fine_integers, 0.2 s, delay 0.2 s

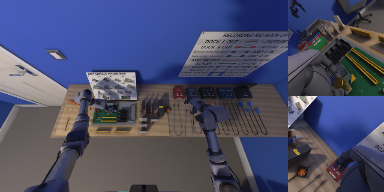R 432 -331 246, 0 0 -100, 96 26 0, 62, tips 15 8 124, 24 85 125, 5 85 125, -11 40 66, -27 38 59. L 468 357 84, 1 0 -100, 13 99 0, 8, tips 15 -31 124, 22 -64 126, 5 -44 63, -12 -43 56, -28 -40 51. Base. Head 0 66. Camera 220 0 926, 41 0 -91, 0 -100 0
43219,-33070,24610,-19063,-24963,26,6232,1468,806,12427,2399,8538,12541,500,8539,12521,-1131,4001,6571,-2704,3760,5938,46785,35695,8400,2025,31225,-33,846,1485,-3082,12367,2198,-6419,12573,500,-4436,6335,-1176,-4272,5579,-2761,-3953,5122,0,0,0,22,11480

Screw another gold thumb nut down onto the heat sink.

43211,-33044,24608,-19048,-24950,8,6191,1479,829,12428,2419,8544,12541,500,8521,12519,-1134,4000,6580,-2711,3773,5933,46810,35950,8407,-2561,31296,137,1083,1499,-2865,12372,2200,-6548,12588,500,-4437,6326,-1154,-4188,5642,-2761,-3853,5122,5,13,-1,24,11480
